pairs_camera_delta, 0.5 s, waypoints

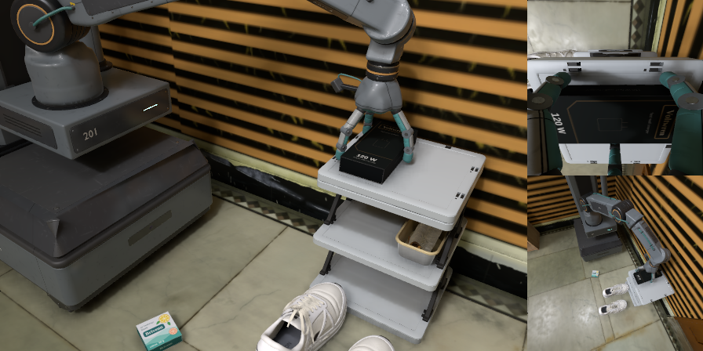R 224 -61 940, 0 85 52, 90 -23 37, 137, tips 0 -76 146, 67 38 146, -66 38 147. Camera 794, 0 -85 -53

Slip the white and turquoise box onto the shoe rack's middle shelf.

position x=-10 y=-37 z=-28 rotation rx=+0.7 ry=+1.1 rz=+0.5 grip=+1 thumb thumb_x=+0 thumb_y=+0 thumb_z=+0 index index_x=+0 index_y=+0 index_z=+0 middle middle_x=-1 middle_y=+0 middle_z=+0
